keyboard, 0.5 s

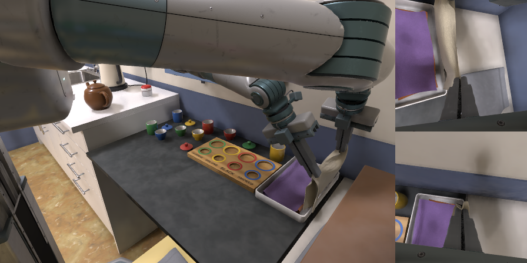R 440 393 632, 25 92 29, 69 4 -73, 2. L 298 394 509, 51 83 -22, 58 -52 -63, 3. Base. Camera 1331, -2 45 89, 100 4 0

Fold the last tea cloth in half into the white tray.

R> d1 z2 L> s1 z3
